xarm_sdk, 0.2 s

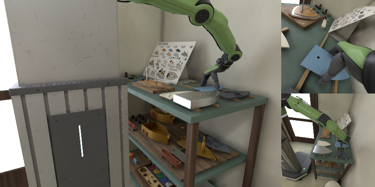R 130 -702 816, 2 -1 -100, 100 5 2, 96, tips 15 -13 123, 21 104 125, 4 106 125, -12 106 122. Base. Camera -619 24 1050, 89 -38 -26, -39 -92 -1
arm.set_servo_cartesian([129.8, -702.0, 816.2, 179.0, 0.4, 93.1])
arm.set_gripper_position(850)
arm.move_thumb(14.7, -12.6, 122.8)
arm.move_index(20.9, 104.3, 124.7)
arm.move_middle(3.8, 106.1, 125.2)
arm.move_ring(-12.2, 106.3, 121.8)
base.move(0.0, 0.0, 0.0)

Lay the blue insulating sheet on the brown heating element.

arm.set_servo_cartesian([129.8, -701.3, 815.7, 179.1, 0.5, 92.9])
arm.move_thumb(14.9, -12.2, 122.5)
arm.move_index(21.5, 105.7, 123.8)
arm.move_middle(3.9, 106.3, 125.2)
arm.move_ring(-12.1, 106.5, 121.8)
